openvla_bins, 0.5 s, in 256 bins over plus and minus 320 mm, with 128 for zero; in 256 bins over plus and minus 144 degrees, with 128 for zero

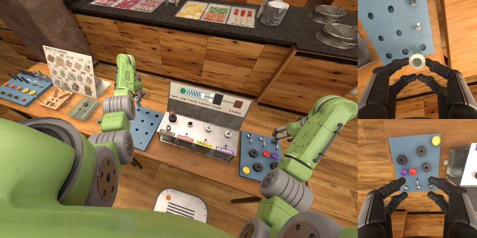R 494 106 644, 0 54 84, -95 -27 18, 46, tips 18 -31 147, 18 31 146, -18 31 146, -18 -31 146. L -266 -148 897, 0 54 84, -79 -51 33, 26, tips 18 20 146, 18 -22 146, -18 -8 142, -18 8 142. Base. Camera 834, 0 -54 -84

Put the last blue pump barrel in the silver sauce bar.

128 128 128 128 128 128 94 128 128 128 128 128 128 128 128 128 128 128 128 166 122 89 128 125 123 24 128 130 129 128 125 129 128 125 129 128 131 129 128 128 128
